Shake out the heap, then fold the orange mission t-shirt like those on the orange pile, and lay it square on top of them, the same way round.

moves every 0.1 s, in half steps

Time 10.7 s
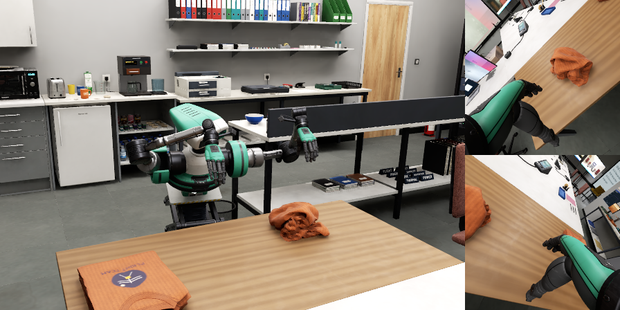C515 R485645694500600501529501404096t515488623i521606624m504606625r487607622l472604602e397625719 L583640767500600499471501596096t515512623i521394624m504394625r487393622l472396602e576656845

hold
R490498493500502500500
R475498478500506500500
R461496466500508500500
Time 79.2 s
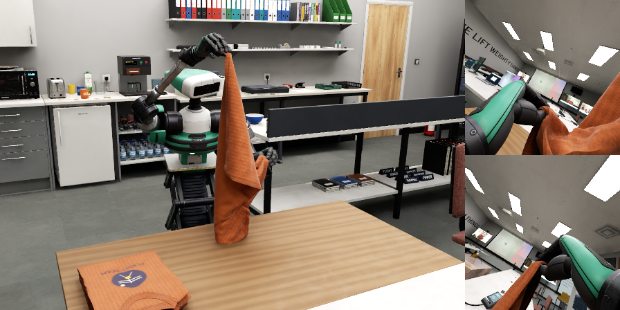C515 R493518665562536430524407473000t515538625i522551626m503551626r488546622l473549609e403580735 L538623698498504400417556504000t516461625i522450626m505453626r488453622l472412610e538674820

R454520481504500505500 L539414511515502474500e580446494
R453518482 L541410512515502472500e584434494
R452520484503500504500 L541408512515502472500e585424496
R451522482504500505500 L544408511516502472500e582414502
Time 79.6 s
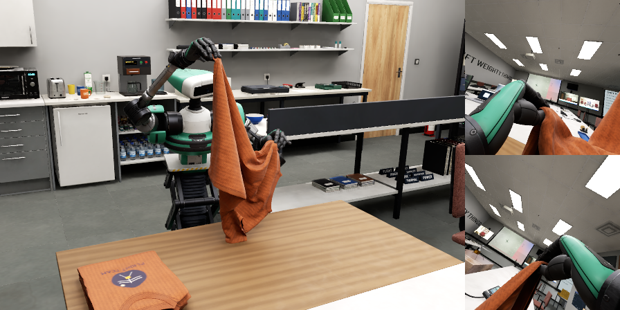C515 R483522661561539431526408471000t515538625i522551626m503551626r488546622l473549609e395583733 L546605700498515401430570512000t516461625i522450626m505453626r488453622l472412610e554661819

R449520481 L542406510516502472500e576406505
R449522481505500503500 L541406512516502472500
R449524481 L541408512516502472500
R449520481503500504500 L541406512516502472500
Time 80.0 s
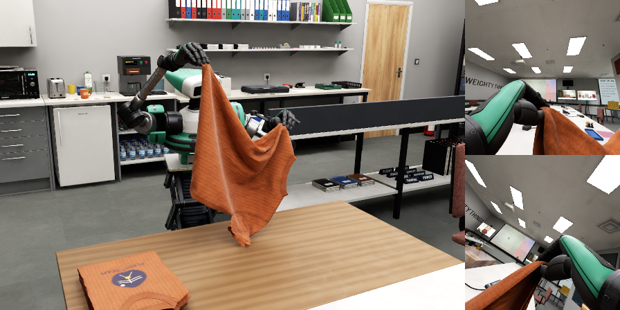C515 R473527657560541432527409469000t515538625i522551626m503551626r488546622l473549609e388586733 L554587703501526404445581521000t516461625i522450626m505453626r488453622l472412610e568642820

R452520480503500504500 L541408512518504473500
R452520480504500505500 L539410511518504473500
R453520482 L539412511515502474500
R453520482504500502500 L536416509515502474500
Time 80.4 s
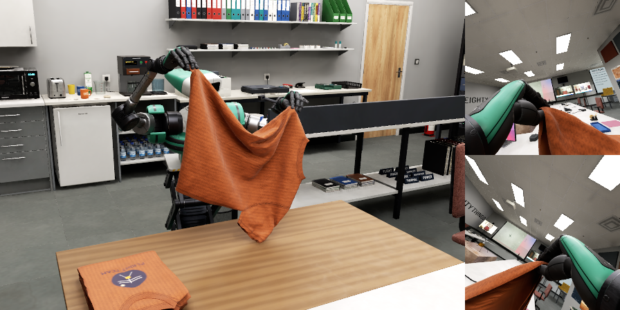C515 R464531653559544433530410467000t515538625i522551626m503551626r488546622l473549609e382589733 L562569705505537407461586532000t516461625i522450626m505453626r488453622l472412610e574625822

R457520483504500502500 L534420508515502476500
R459516483503500504500 L531422509515504476500
R461516484503502504500e475504505 L531426509512502477500
R462516487504502502500 L529430510511502479500
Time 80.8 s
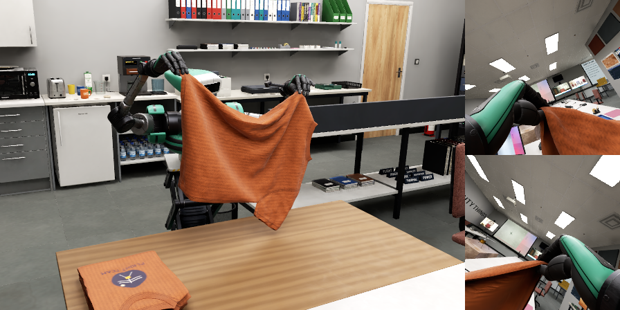C515 R455535650558547433531412465000t515538625i522551626m503551626r488546622l473549609e377592733 L569554707511544411476588541000t516461625i522450626m505453626r488453622l472412610e575615819

R465514489504500502500 L525436508511502479500e496458478
R468514488 L523440507512502481500
R470512489501500503500 L521444506509502482500
R473512491501500503500 L520452506508502484500
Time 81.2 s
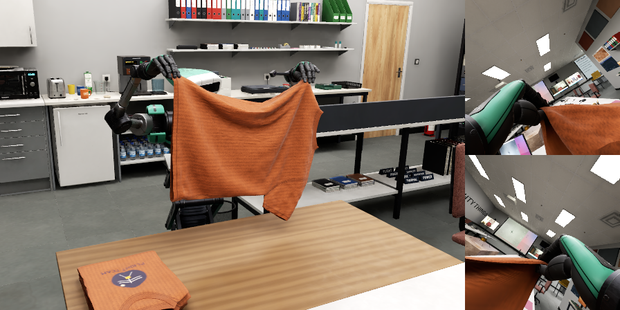C515 R449538647557549434532413464000t515538625i522551626m503551626r488546622l473549609e374593734 L574543708515549414488587548000t516461625i522450626m505453626r488453622l472412610e574607814

R478508491 L517458506506502488500
R485506494502500501500 L512474504504500493500
L504490502
R499498502
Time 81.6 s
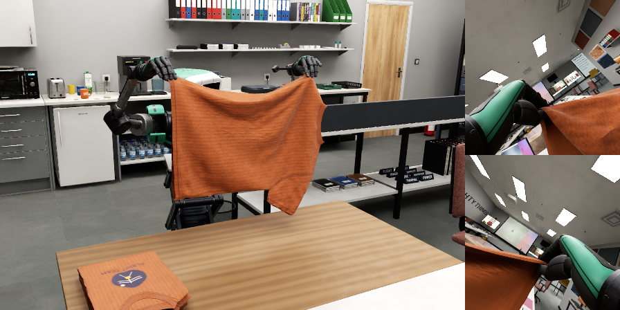C515 R446540646557550435533413463000t515538625i522551626m503551626r488546622l473549609e373594734 L576539709517551416492586550000t516461625i522450626m505453626r488453622l472412610e573603811

hold
hold
hold
B504500502
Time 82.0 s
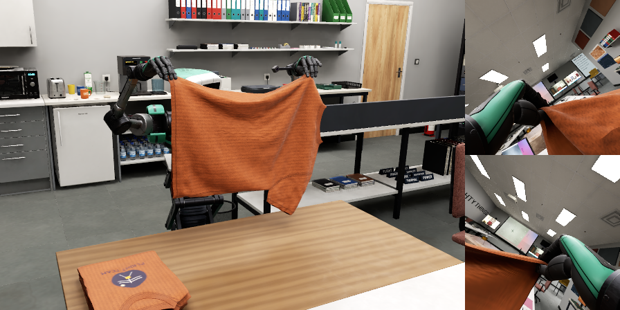C515 R446539646557550435533413463000t515538625i522551626m503551626r488546622l473549609e373594734 L576539709517551416491586550000t516461625i522450626m505453626r488453622l472412610e573604811

B509499504
B515498506
B521498508
B526498511
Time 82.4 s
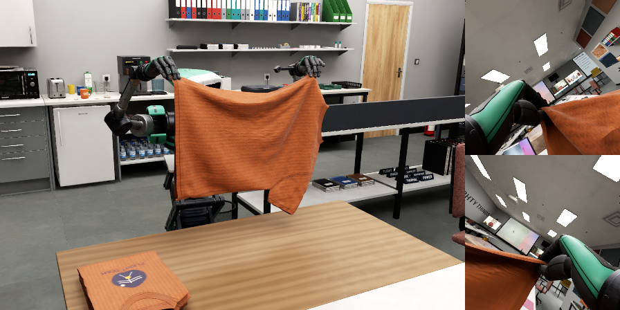C515 R451539640558549436533413464000t515538625i522551626m503551626r488546622l473549609e375594728 L579538705519551416491586550000t516461625i522450626m505453626r488453622l472412610e574604808

B530498513
B533497514
B537497515
B539497516
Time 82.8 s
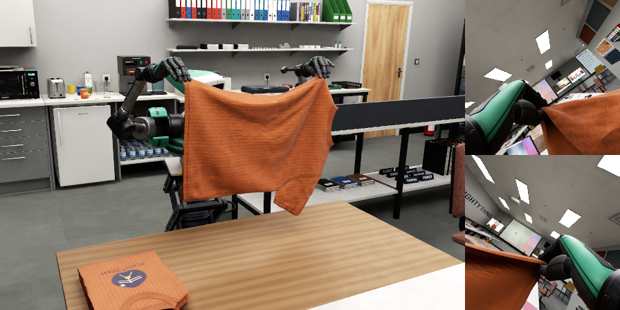C515 R462539627561549438535413465000t515538625i522551626m503551626r488546622l473549609e382594712 L588538697522550417489586549000t516461625i522450626m505453626r488453622l472412610e578604800

B540497517
B540496517
B539496517
L498498504501500498500 B537497515
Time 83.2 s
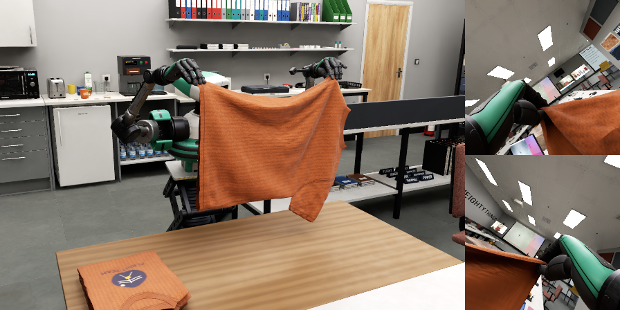C515 R475540611564550441537413466000t515538625i522551626m503551626r488546622l473549609e391594694 L597539688526551418486586549000t516461625i522450626m505453626r488453622l472412610e583604790

B534498514
B531498513
B527497512
B522498509
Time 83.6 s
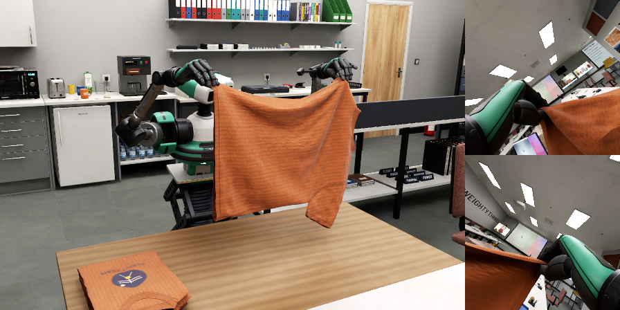C515 R486540601566550443538413468000t515538625i522551626m503551626r488546622l473549609e400594679 L605539681529551419485586549000t516461625i522450626m505453626r488453622l472412610e587604783

B517498507
B511499504
L499496506
hold
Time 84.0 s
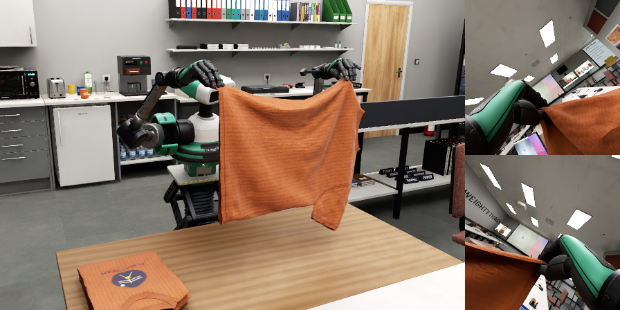C515 R489540597566550444538413468000t515538625i522551626m503551626r488546622l473549609e403594674 L608539679530551420484586549000t516461625i522450626m505453626r488453622l472412610e589603780

hold
hold
hold
hold
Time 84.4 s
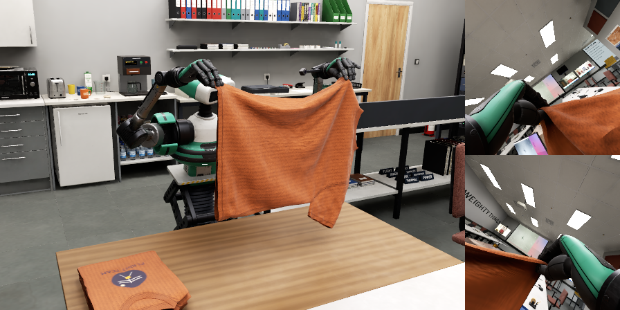C515 R489539598566550444538413468000t515538625i522551626m503551626r488546622l473549609e403594674 L607539679530551419484586549000t516461625i522450626m505453626r488453622l472412610e589603780

R482486504497504496500 L490488488496504500500
R463470510494508495500 L480472478492508498500
R444458516491510491500 L470458467487510498500
R438454515491512491500 L466454460486512497500
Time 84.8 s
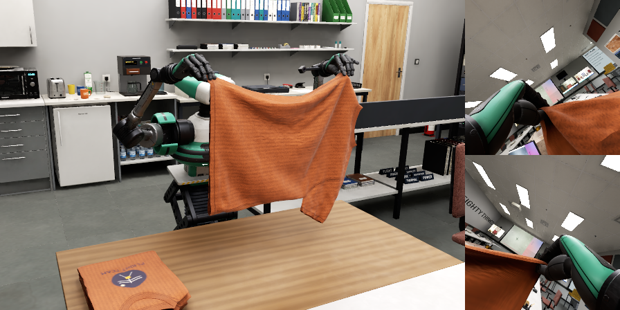C515 R481533600565544438532410470000t515538625i522551626m503551626r488546622l473549609e399594675 L603533674526546415487589544000t516461625i522450626m505453626r488453622l472412610e588602775

R434452515491514491500 L465452455484514496500
R438452515491514491500 L466454456484514496500
R443456514491512491500 L472458463486512497500
R455456508493508492500 L478458468487508498500
